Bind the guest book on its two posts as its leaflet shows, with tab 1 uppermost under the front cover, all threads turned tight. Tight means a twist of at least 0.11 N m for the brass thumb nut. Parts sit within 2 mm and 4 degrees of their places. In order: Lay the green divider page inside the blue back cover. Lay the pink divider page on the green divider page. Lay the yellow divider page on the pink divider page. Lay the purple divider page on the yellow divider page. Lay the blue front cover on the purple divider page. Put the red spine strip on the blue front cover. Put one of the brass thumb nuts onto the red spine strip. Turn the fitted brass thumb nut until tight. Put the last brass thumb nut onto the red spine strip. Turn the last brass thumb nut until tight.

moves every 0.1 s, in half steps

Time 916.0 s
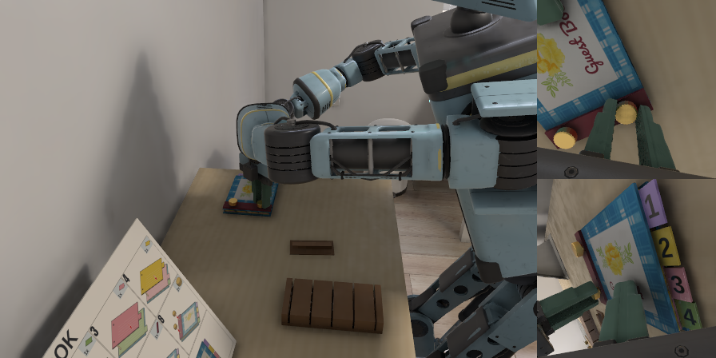C531 R495681540473557422518582554000e575620610 L494679514499600500560500420022e510604442

L498502501499604498500
L498500501500566500500
L498500501500524500500
hold
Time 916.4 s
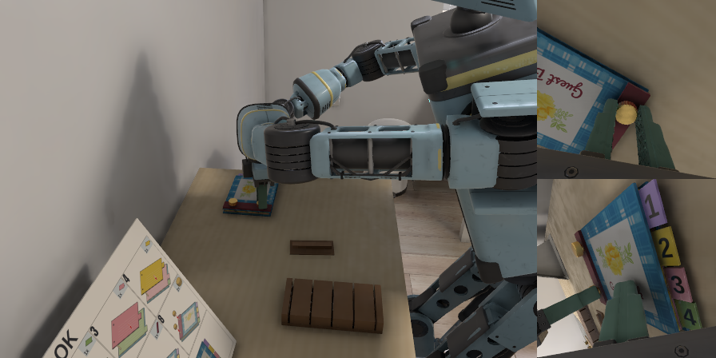C531 R495681540473557422518582554000e575620610 L494679514499600500515500401021e510604442

hold
L498500501500502500515
hold
hold
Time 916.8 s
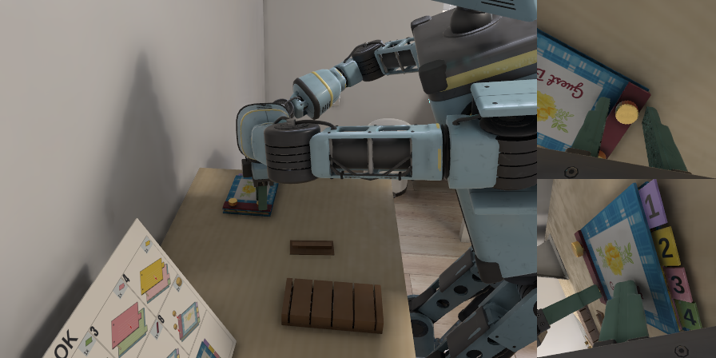C531 R495681540473557422518582554000e575620610 L493679514499600500514500401036e510604442

hold
R503508500
R503498500 L500494500
R503486500 L500482500
R503464500 L500464500
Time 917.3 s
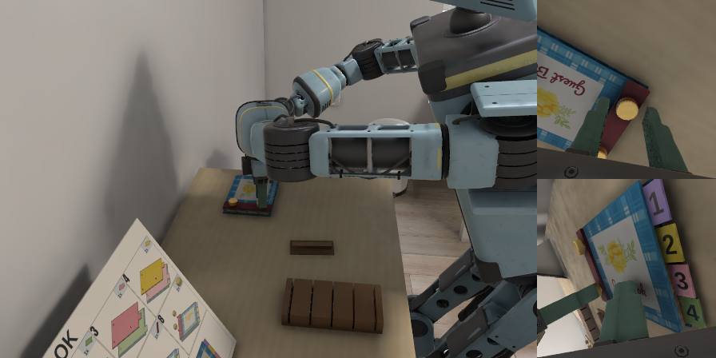C531 R495680540474557422518582554000e575619610 L493677514499600500514500401036e510603442

R506442500500500500540 L503452497500500500540
R515434503500500500540 L509446489500500500540
R524434506500500500540 L517446480500500500539
R531432508500500500540 L528448471
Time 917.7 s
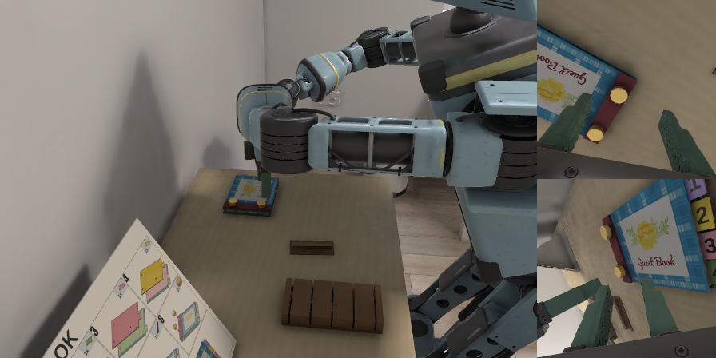C531 R499665541473557423518582554038e579612615 L496665511499600500514500401077e508596438

R533432509500500500540 L538452461e488462455
R533436509500498500535e531460521 L539458459e491464455
R531444508 L536464462
R521458506 L527474473
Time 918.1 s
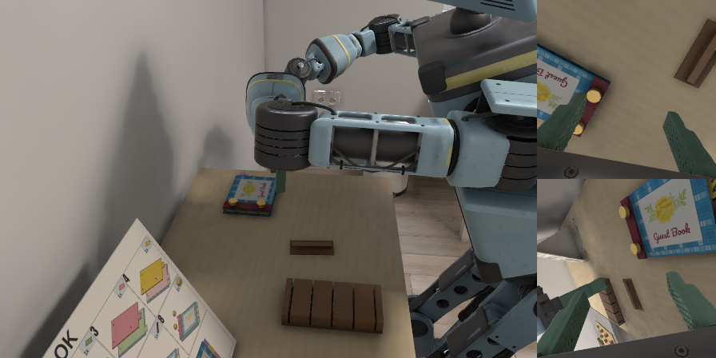C531 R505652543474558423518582555080e586604620 L504656503498600500514500401080e506589428

R513476503 L517484483
R504488502
hold
L500502500
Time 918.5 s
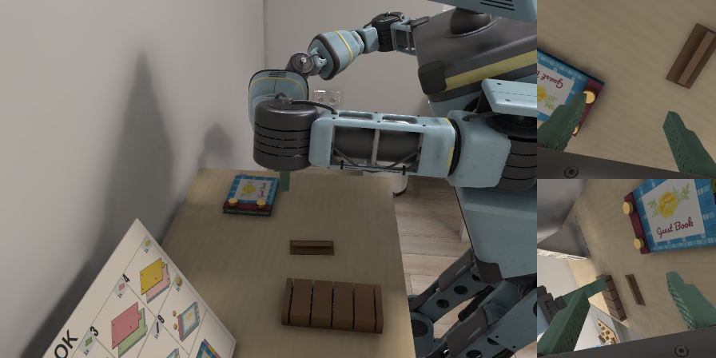C531 R506650543474557422518582555080e588602620 L506654502499600500514500401080e506588426

hold
hold
hold
hold
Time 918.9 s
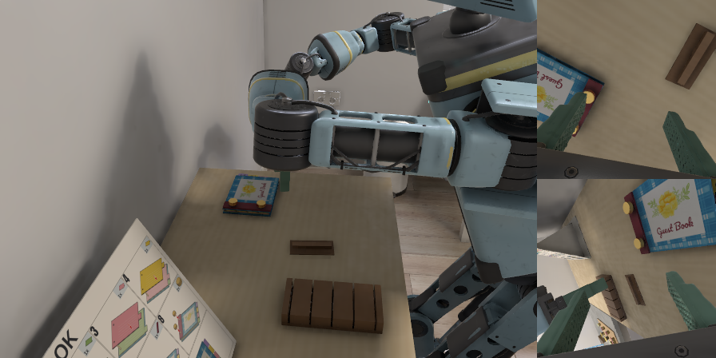C531 R506650543474557422518582555080e588602620 L506654502499600500514500401080e506588426

hold
hold
hold
hold
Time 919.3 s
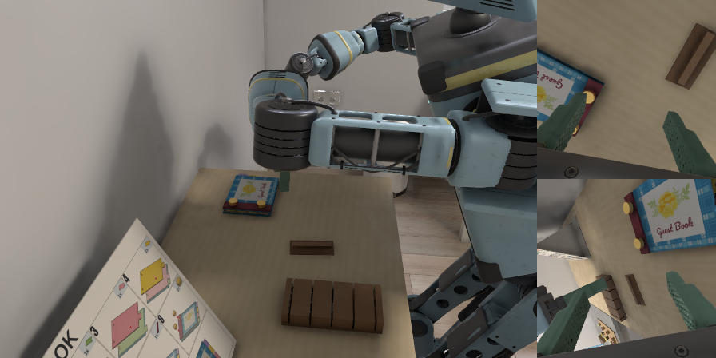C531 R506650543474557422518582555080e588602620 L506654502499600500514500401080e506588426

done
